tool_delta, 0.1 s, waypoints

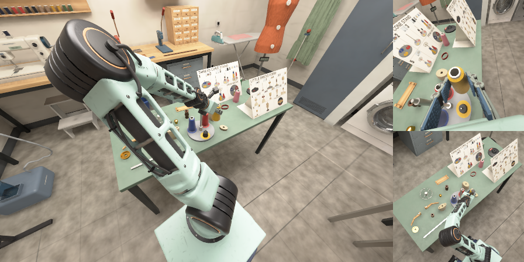R 116 490 610, 46 69 56, 77 0 -64, 45. Base. Camera 705, 0 74 67, 100 0 0

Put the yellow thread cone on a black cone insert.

R450476472508497492491 B500500500
